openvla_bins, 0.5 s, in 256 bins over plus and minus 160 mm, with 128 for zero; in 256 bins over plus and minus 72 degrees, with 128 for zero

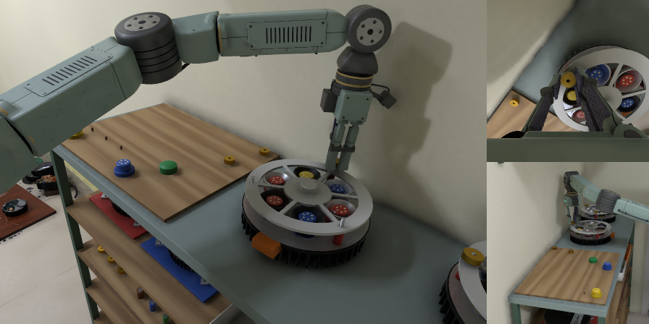R 185 -10 691, -7 86 50, 2 50 -86, 24. Base. Camera 433, 7 -86 -50

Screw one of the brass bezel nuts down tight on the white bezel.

128 130 129 128 128 128 44 128 128 128
